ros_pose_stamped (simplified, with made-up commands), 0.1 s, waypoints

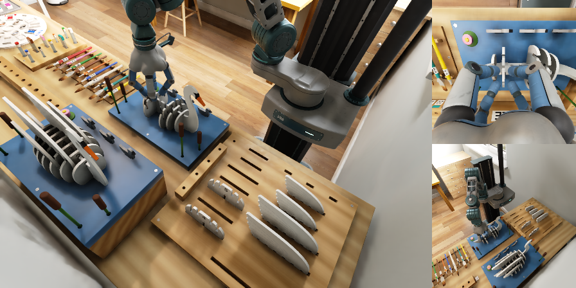R 413 -378 964, 0 1 -100, 71 70 1, 31, tips 0 -25 157, 24 0 157, 0 25 157, -24 0 157. Base. Camera 802 110 1491, -52 -31 -80, -59 81 7
pose: {position: {x: 0.4126, y: -0.3775, z: 0.9643}, orientation: {x: 0.385, y: 0.923, z: 0.005, w: 0.001}}
gripper: {position: 0.0307}
thumb: {thumb_x: 0.0000, thumb_y: -0.0248, thumb_z: 0.1574}
index: {index_x: 0.0245, index_y: 0.0000, index_z: 0.1571}
middle: {middle_x: 0.0000, middle_y: 0.0250, middle_z: 0.1570}
ring: {ring_x: -0.0244, ring_y: 0.0000, ring_z: 0.1572}
base: {forward: 0.0000, left: 0.0000, turn_left: 0.000}

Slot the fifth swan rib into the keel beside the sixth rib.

pose: {position: {x: 0.4306, y: -0.3518, z: 0.9991}, orientation: {x: 0.436, y: 0.900, z: 0.001, w: -0.001}}
gripper: {position: 0.0309}
thumb: {thumb_x: 0.0000, thumb_y: -0.0245, thumb_z: 0.1576}
index: {index_x: 0.0251, index_y: 0.0000, index_z: 0.1570}
middle: {middle_x: 0.0000, middle_y: 0.0251, middle_z: 0.1566}
ring: {ring_x: -0.0243, ring_y: 0.0000, ring_z: 0.1573}
